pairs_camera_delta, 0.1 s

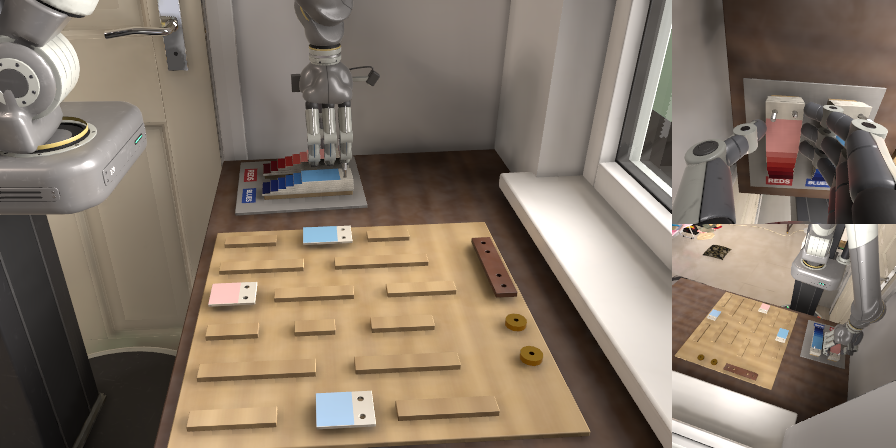R -16 -151 1240, 2 86 51, 10 50 -86, 46, tips 0 -36 176, 30 34 178, 0 34 178, -30 34 178. Camera 548, -2 -87 -50

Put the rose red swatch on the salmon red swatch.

position x=+0 y=+0 z=+0 grip=+6 thumb thumb_x=+0 thumb_y=-2 thumb_z=+0 index index_x=+0 index_y=+3 index_z=+0 middle middle_x=+0 middle_y=+3 middle_z=+0 ring ring_x=+0 ring_y=+2 ring_z=+0
